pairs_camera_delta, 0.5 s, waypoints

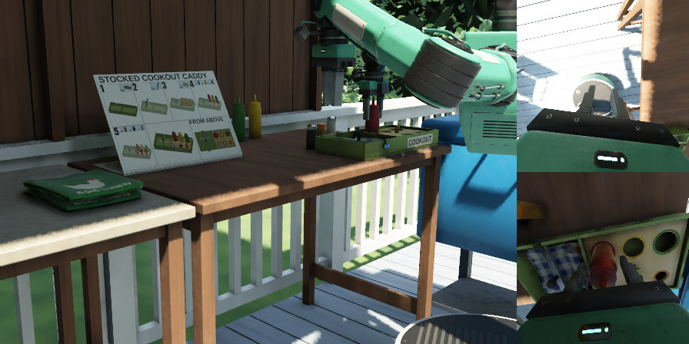R 395 -195 1994, 0 98 22, 72 -15 67, 63. L 163 -159 1275, 1 98 21, -41 -19 89, 30. Base. Camera 1142, 0 -98 -21

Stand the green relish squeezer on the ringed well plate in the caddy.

R: position x=+0 y=-122 z=-27 | L: position x=+0 y=-4 z=-1 | base forward=+0 left=+0 turn_left=+0.0
